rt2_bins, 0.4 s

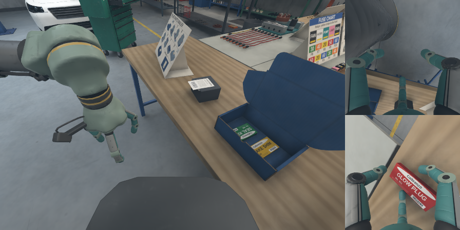R 501 -761 28, 30 -46 -84, -46 70 -55, 78, tips 0 -47 146, 41 23 146, -41 23 147. L 329 151 150, 0 0 -100, 17 98 0, 90, tips 0 53 146, 46 -26 147, -46 -26 147. Base. Head 0 46. Camera 105 -2 490, 69 0 -72, 0 -100 0

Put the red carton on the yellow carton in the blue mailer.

0 127 130 125 128 128 128 160 128 138 128 119 123 128 136 123 129 128 128 128 128 128 128 94 128 128 128 128 128 128 128 128 128 128 128 128 128 128
